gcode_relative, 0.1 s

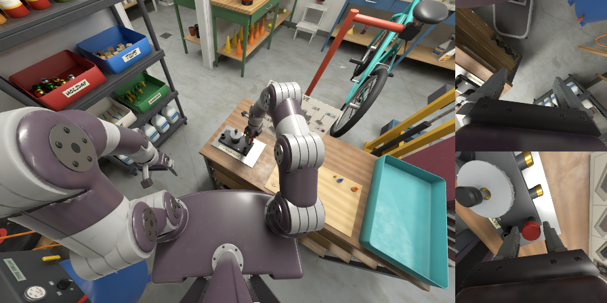R 505 -153 96, -1 1 -100, 69 -73 -1, 48. L 236 248 280, 0 0 -100, 0 100 0, 94. Base. Camera 7 -2 855, 48 -1 -88, -3 -100 0

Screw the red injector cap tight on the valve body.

T1 G91 G1 X-0.1 Y0.4 Z0.1 A-0.1 B-0.2 C11.2 S48.4
